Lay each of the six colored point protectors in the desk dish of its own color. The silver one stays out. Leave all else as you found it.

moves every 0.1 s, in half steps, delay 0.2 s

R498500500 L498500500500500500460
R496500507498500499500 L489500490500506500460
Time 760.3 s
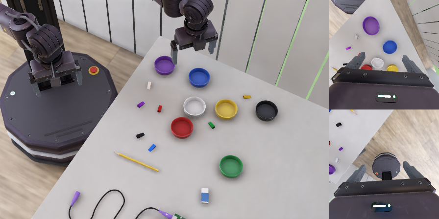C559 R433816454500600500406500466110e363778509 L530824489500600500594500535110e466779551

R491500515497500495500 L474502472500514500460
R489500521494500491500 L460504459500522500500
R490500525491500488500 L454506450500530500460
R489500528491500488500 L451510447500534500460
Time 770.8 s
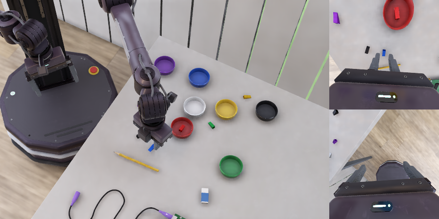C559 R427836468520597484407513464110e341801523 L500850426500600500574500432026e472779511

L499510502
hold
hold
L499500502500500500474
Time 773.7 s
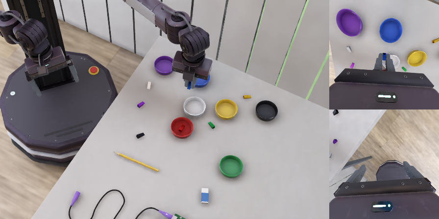C559 R427836468520597484407513464110e341801523 L530842477500600500596500471009e469797542

L516518531502492500500
L506514515500496498500
L499508504500498498500
hold
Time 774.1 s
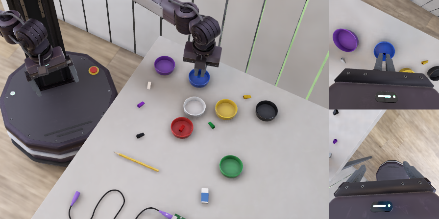C559 R427836468520597484407513464110e341801523 L538846489500600500598500481009e469798547

hold
hold
L496516501
L496532499
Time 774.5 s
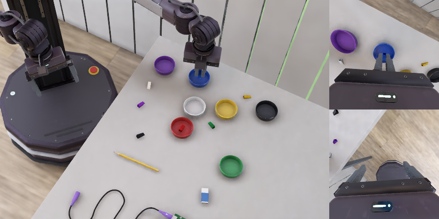C559 R427836468520597484407513465110e341801523 L538847489500600500598500482009e468798547

L496532501
L498522500
L498512500
hold
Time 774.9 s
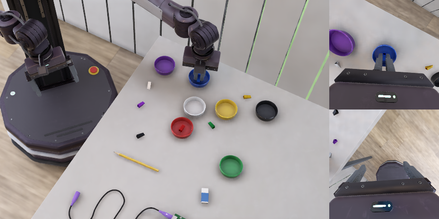C559 R427836468520597484407513464110e341801523 L537853489500600500598500482009e468798548

hold
L499500502500500502517
hold
hold
hold
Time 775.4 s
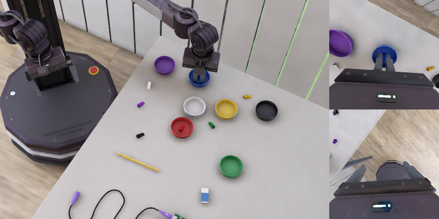C559 R427836468520597484407513464110e341801523 L537854489500600500598500482009e468798548

L498498500
hold
hold
hold
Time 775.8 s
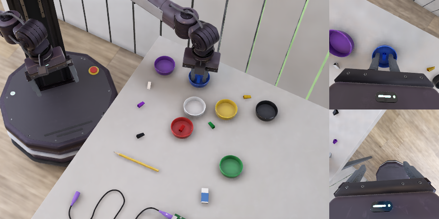C559 R427836468520597484407513464110e341801523 L537854489499600500598501482026e469798547

L499480502500504498500
L496460499500510498500
L474450486500516500500
L450452474500522500500
L431466464500524500500
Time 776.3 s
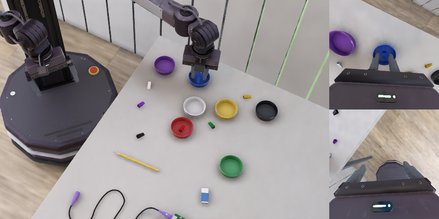C559 R427836468520597484407513464110e341801523 L537850489500600500598500478026e468798548

L424480460500524500500
L419488459500524500500
L419494457498524500500
L419500457498524500500
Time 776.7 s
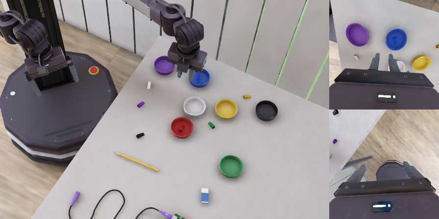C559 R427836468520597484407513465110e341801523 L523842482500600500592500462026e463799547

L421506456500524500500
L421512456500524500500
L424516460500522500500
L436522467500520500500
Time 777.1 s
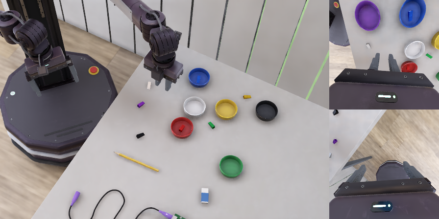C559 R427836468520597484407513464110e341801523 L506842472501600500584499445026e458800548

L452524475498518500500
L474522486499512502500
L489516497500506502500
L496508501
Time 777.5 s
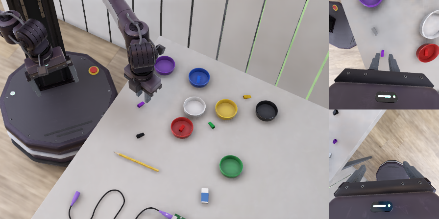C559 R427836468520597484407513465110e341801523 L492846465501600500574499433026e457800548

hold
hold
L498518500
L499536502498500500500
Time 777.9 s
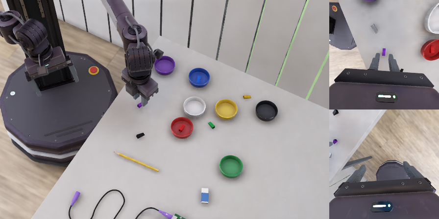C559 R427836468520597484407513464110e341801523 L490848464500600500572500431026e456800547

L499534502
L500522502
L500512502
hold
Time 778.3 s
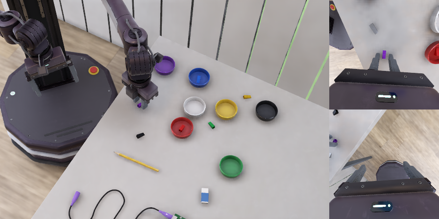C559 R427836468520597484407513464110e341801523 L490854464500600499572500431026e457800548

hold
hold
L498500500500500500474
hold
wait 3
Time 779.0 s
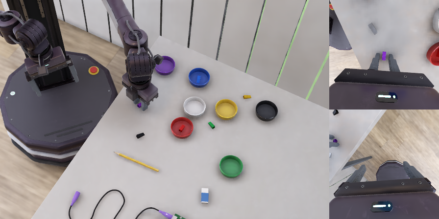C559 R427836468520597484407513464110e341801523 L490856464500600499572500431026e457800548

hold
hold
hold
L499478502501500498500
L501458506503500497500
